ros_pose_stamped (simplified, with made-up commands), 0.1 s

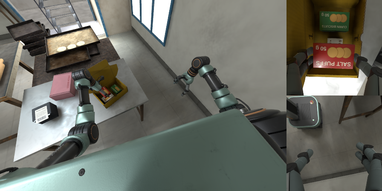R 445 -402 132, -1 23 -97, 100 0 -1, 100, tips 0 -59 146, 12 58 147, -12 58 147. L 593 164 102, 11 -19 -97, -87 -49 0, 86, tips 0 51 146, 12 -53 147, -12 -53 147. Base. Camera 119 -20 736, 49 -14 -86, -28 -96 0
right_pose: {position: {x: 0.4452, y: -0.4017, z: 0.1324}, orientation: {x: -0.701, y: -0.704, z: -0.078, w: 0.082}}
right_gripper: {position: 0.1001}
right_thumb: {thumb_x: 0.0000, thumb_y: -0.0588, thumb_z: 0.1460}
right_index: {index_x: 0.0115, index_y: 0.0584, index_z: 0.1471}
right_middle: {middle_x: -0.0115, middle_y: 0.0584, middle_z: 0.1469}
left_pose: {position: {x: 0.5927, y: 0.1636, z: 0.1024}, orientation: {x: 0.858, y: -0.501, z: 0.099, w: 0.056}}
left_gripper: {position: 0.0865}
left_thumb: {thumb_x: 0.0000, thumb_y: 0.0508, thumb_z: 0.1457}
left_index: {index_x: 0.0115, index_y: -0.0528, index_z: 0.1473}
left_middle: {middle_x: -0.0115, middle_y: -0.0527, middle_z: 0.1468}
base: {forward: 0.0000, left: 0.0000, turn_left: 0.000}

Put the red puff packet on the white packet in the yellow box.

right_gripper: {position: 0.1003}
right_thumb: {thumb_x: 0.0000, thumb_y: -0.0582, thumb_z: 0.1459}
right_index: {index_x: 0.0115, index_y: 0.0583, index_z: 0.1470}
right_middle: {middle_x: -0.0115, middle_y: 0.0583, middle_z: 0.1468}
left_pose: {position: {x: 0.5931, y: 0.1639, z: 0.0785}, orientation: {x: 0.860, y: -0.497, z: 0.098, w: 0.055}}
left_gripper: {position: 0.0715}
left_thumb: {thumb_x: 0.0000, thumb_y: 0.0411, thumb_z: 0.1455}
left_index: {index_x: 0.0115, index_y: -0.0451, index_z: 0.1476}
left_middle: {middle_x: -0.0115, middle_y: -0.0444, middle_z: 0.1472}
base: {forward: 0.0001, left: 0.0002, turn_left: 0.000}
